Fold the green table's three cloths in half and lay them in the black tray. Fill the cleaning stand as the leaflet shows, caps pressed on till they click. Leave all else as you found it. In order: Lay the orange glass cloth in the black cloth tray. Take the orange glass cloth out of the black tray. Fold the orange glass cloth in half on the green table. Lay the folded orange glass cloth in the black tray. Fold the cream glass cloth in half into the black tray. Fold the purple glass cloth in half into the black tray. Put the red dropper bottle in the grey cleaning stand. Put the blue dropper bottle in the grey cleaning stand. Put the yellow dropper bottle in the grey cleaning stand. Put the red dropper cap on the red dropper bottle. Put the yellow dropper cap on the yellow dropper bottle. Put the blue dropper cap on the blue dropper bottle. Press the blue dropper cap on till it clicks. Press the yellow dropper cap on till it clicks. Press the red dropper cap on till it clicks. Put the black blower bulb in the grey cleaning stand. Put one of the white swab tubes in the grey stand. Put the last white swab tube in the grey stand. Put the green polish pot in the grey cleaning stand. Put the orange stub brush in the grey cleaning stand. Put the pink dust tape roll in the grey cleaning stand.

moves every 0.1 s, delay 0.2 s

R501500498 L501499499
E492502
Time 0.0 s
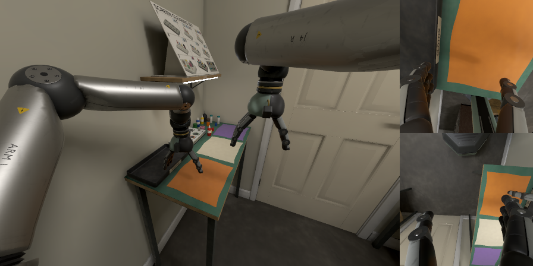C524 R548549345500600500404500528126t500425645i523574647m500574647r477574647e556493268 L487592370500600500596500472126t500576645i523426647m500426647r477426647e435509316 E517524

E470507
L500499498 E439514
E406521
E379527
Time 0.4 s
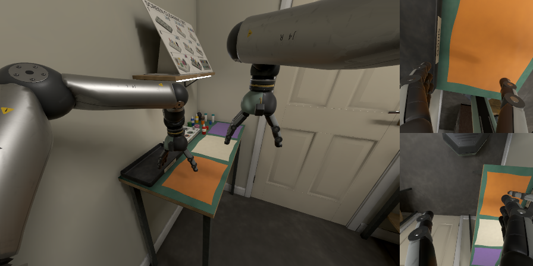C525 R540549347501600500402501521126t500425645i523574647m500574647r477574647e553493272 L477592369500600500598500478126t500576645i523426647m500426647r477426647e429509311 E513525

E361532
E355533
E360532
E376528
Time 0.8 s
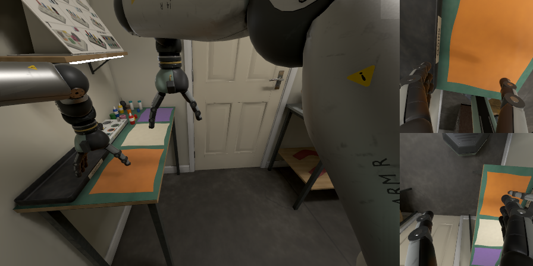C532 R474546349500600500405501469126t500425645i523574647m500574647r477574647e523490291 L409589336500600500595500531126t500576645i523426647m500426647r477426647e396506262 E483532

E401523
E436515
hold
hold
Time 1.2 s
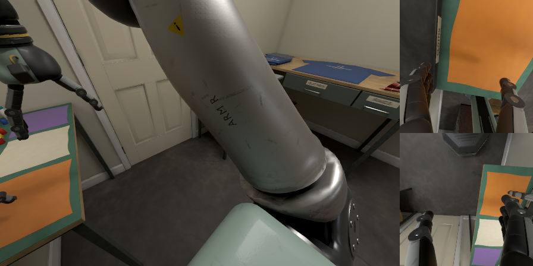C539 R417544319500600501433501426126t500425645i523574647m500574647r477574647e489487292 L367586274500600501567500574126t500576645i523426647m500426647r477426647e393504204 E453539

hold
hold
hold
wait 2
B500499501
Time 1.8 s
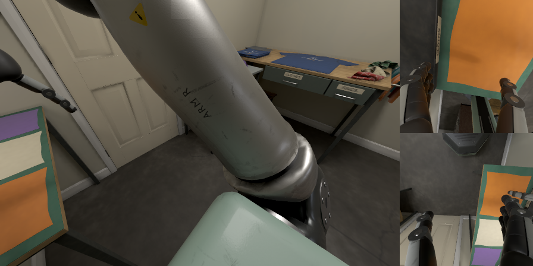C540 R411543312500600501439501421126t500425645i523574647m500574647r477574647e484487291 L364586264500600501561500579126t500576645i523426647m500426647r477426647e396503196 E449540

B502495504
B504490509
B506486513
B508482517
B509477521
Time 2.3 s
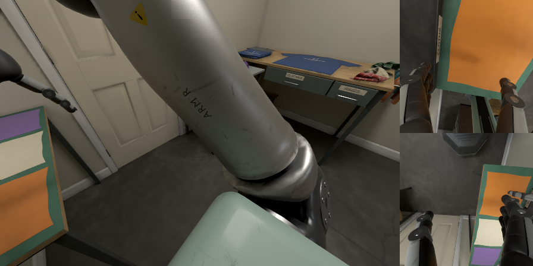C540 R411543312500600501439501421126t500425645i523574647m500574647r477574647e484487292 L364586264500600501561499579126t500576645i523426647m500426647r477426647e396503196 E449540

B511472525
B513468529
B515465533
B517461537
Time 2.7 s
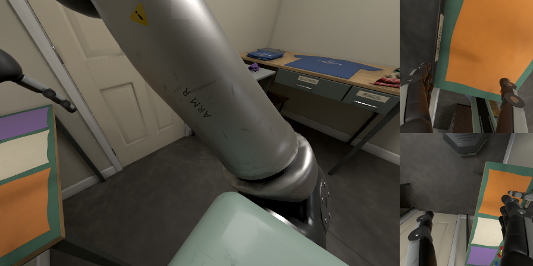C540 R411543312500600501439501421126t500425645i523574647m500574647r477574647e484487292 L365586264500600501561499579126t500576645i523426647m500426647r477426647e396503196 E449540

B519457540
B521453544
B522449547
B523448548
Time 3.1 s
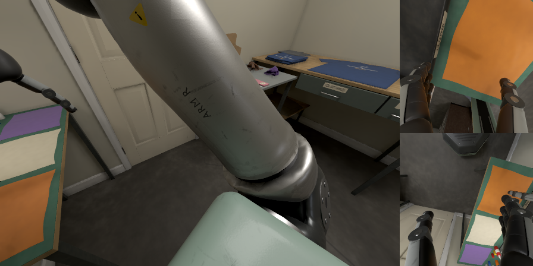C540 R411543312500600501439501421126t500425645i523574647m500574647r477574647e484487292 L364586264500600501561500579126t500576645i523426647m500426647r477426647e396503196 E448540

B524445551
B526442555
B527440557
B528438558
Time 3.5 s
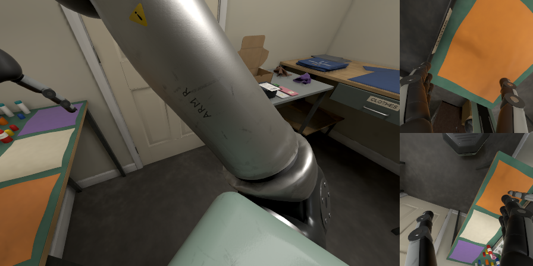C540 R411543312500600501439501421126t500425645i523574647m500574647r477574647e484487291 L364586264500600501561500579126t500576645i523426647m500426647r477426647e395503196 E448540

B529436560
B529436560
R501499499 B530434562
B531434562
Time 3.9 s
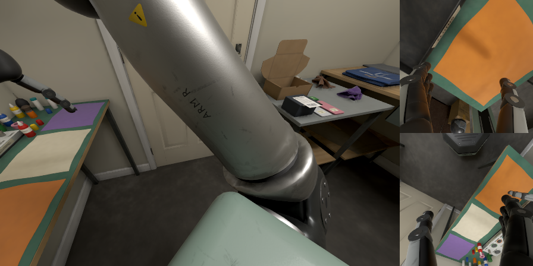C540 R411543312500600500439500421126t500425645i523574647m500574647r477574647e484487291 L364586264500600501561500579126t500576645i523426647m500426647r477426647e395503196 E448540

B531434562
B530433563
B530434563
B531433563
